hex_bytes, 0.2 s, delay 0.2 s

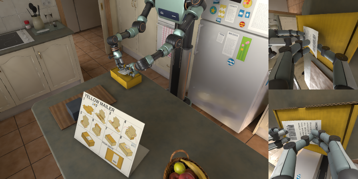R -141 849 1340, 25 91 -32, -56 41 72, 0, tips 0 -6 144, 12 2 146, -12 3 146. L -85 837 1267, -48 64 60, 39 77 -51, 16, tips 0 17 146, 12 -16 146, -12 -16 147. Base. Camera 942, -3 63 78, 100 4 0

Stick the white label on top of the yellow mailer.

7FD812816800800800FFF800800800800800800800800800800800800800800800DF5800800800800800800800800800800800800
